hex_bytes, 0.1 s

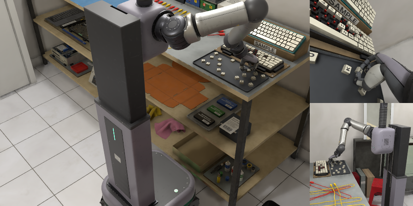R 392 971 1425, 0 100 0, 100 0 7, 5, tips 15 26 91, 15 51 92, 5 37 55, -8 34 49. Base. Camera 976, -3 62 78, 100 4 0

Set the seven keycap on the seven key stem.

8008017DA800800800FFF800800800800800800800800800800800800800800800
